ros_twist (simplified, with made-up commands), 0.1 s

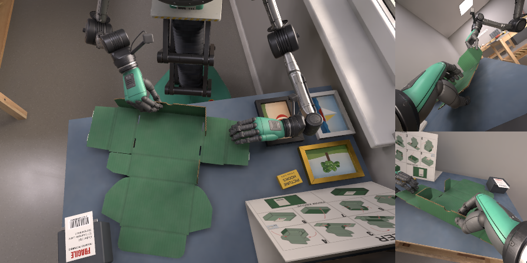R 501 -43 939, 6 50 -87, 99 6 11, 0, tips 18 38 122, 21 50 124, 8 49 124, -12 46 120, -27 49 110. L 552 225 875, 12 -70 -70, -12 69 -71, 56, tips 15 -12 124, 21 -82 126, 4 -82 125, -12 -82 122, -28 -84 110. Base. Camera 881 113 1626, -40 -3 -92, -8 100 0

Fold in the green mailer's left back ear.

right_twist: {linear: {x: -0.023, y: 0.003, z: -0.151}, angular: {x: 0.00, y: 0.00, z: 0.00}}
right_gripper: {position: 0.000}
right_thumb: {thumb_x: 0.000, thumb_y: 0.000, thumb_z: 0.000}
right_index: {index_x: 0.000, index_y: 0.000, index_z: 0.000}
right_middle: {middle_x: 0.000, middle_y: 0.000, middle_z: 0.000}
right_ring: {ring_x: 0.000, ring_y: 0.000, ring_z: 0.000}
right_little: {little_x: 0.000, little_y: 0.000, little_z: 0.000}
left_twist: {linear: {x: -0.005, y: -0.003, z: -0.002}, angular: {x: 0.00, y: 0.00, z: 0.00}}
left_gripper: {position: 0.056}
left_thumb: {thumb_x: 0.000, thumb_y: 0.000, thumb_z: 0.000}
left_index: {index_x: 0.000, index_y: 0.000, index_z: 0.000}
left_middle: {middle_x: 0.000, middle_y: 0.000, middle_z: 0.000}
left_ring: {ring_x: 0.000, ring_y: 0.000, ring_z: 0.000}
left_little: {little_x: 0.000, little_y: 0.000, little_z: 0.000}
cmd_vel: {linear: {x: 0.000, y: 0.000}, angular: {z: 0.00}}
